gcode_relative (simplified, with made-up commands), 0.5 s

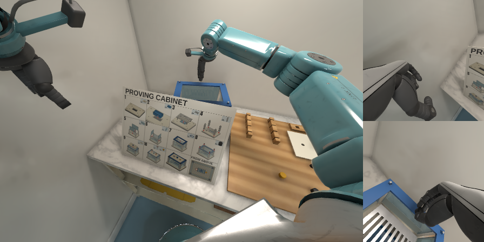R 671 -343 219, 1 0 -100, 91 -42 1, 11, tips 15 33 124, 23 59 125, 7 59 125. L 458 140 344, 0 -1 -100, -82 -58 0, 30, tips 16 -16 107, 16 -78 107, 6 -44 74. Base. Head -22 46. Camera 158 -30 505, 65 -26 -72, -37 -93 0

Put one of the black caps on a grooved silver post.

T1 G91 G1 X0.0 Y0.0 Z0.0 A0.0 B0.0 C0.0 S0.0
M100 (base) -5.1 -13.7 8.6
